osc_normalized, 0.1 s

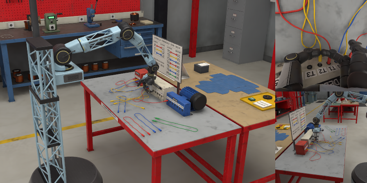R 830 100 45, -4 34 -94, 0 94 34, 0, tips 0 -13 158, 30 95 176, 0 8 160, -30 94 176. Camera -655 -2411 1222, 45 81 -38, 87 -49 0

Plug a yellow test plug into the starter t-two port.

[0.016, 0.000, -0.008, 0.000, 0.000, 0.000, 1.00, 0.000, 0.000, 0.000, 0.000, 0.000, 0.000, 0.000, 0.000, 0.000, 0.000, 0.000, 0.000]
